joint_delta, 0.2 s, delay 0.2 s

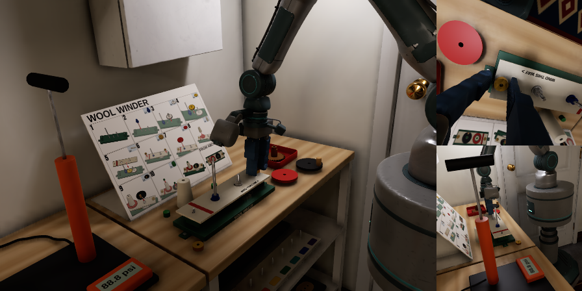R joints -16 31 121 15 27 -2, 471 151 63, 0 12 -99, -8 99 12, 34. Torso joints 150. Base. Camera -129 870 517, 66 -65 -37, -71 -70 -6

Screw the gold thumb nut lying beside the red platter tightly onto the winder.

R496514472440574001500 B500500500
